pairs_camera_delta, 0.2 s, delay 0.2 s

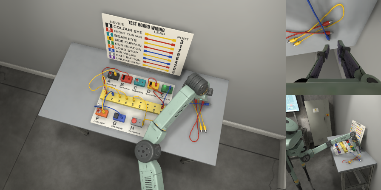R 328 5 1109, 42 22 88, 26 -96 12, 24. Base. Camera 2020, -1 -34 -94

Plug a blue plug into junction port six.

position x=+49 y=+19 z=+48 rotation rx=-0.5 ry=+0.0 rz=-0.9
